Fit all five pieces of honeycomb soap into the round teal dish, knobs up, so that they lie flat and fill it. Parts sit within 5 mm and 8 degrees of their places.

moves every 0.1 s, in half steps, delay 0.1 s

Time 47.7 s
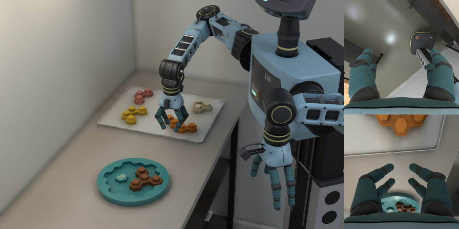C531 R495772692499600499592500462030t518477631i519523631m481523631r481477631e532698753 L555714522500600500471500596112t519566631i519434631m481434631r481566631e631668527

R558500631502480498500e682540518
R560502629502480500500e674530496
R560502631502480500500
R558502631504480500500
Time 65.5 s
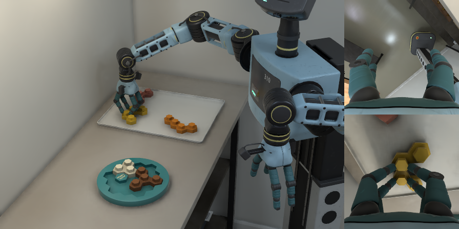C531 R451784739500600500587500451021t518482630i519519630m481519631r481480631e522702748 L555714523500600500471500596112t519566631i519434631m481434631r481566631e631669527

R502436474500488500500
R501434444500474500500
R500444410500458500500t500506498i500490496m500489496r500512496
R499462380500446500500t500507498i500489496m500487496r500513496e472492484
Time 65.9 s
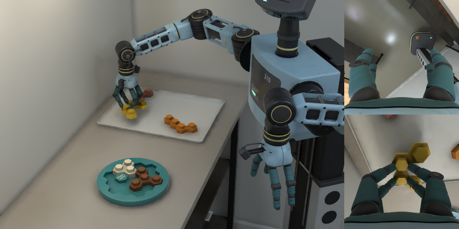C531 R451774734500600500591500459021t518482631i519519631m481519631r481480631e524700750 L555713523500600500471500596112t519566631i519434631m481434631r481566631e631669527

R500478365500438500500i500488496e458496476
R499488357500436498500r500514496
R499494357498434498500
R501496357498434500500
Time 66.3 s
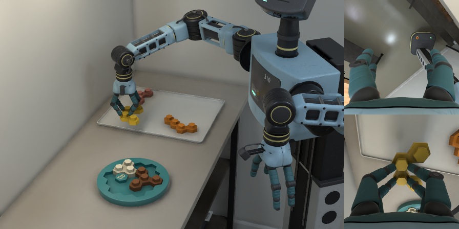C531 R451771711500600501600500493020t518482630i519519630m481519631r481481631e519699746 L555714522500600500471500596112t519566631i519434631m481434631r481566631e631668527

R501498357498434500500
R501498357498434500500
R499498357500434500500
R499498357498434500500e437500423
